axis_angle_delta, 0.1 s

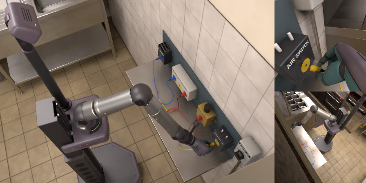R 667 -267 121, 67 16 -73, 24 -97 0, 4, tips 14 33 124, 16 58 126, 6 45 63, -10 43 56, -22 42 51. Base. Camera 240 -713 1541, 8 54 -84, 96 -27 -9

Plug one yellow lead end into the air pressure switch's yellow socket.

position: 0.8 0.1 -0.1; rotation: 0.10 0.15 0.98 0.5; gripper: 0.0; thumb: 0.2 1.3 -0.4; index: 0.2 -1.4 -0.5; middle: 0.0 0.0 0.0; ring: 0.0 0.0 0.0; little: 0.0 0.0 0.0
base: 0.0 0.0 0.0
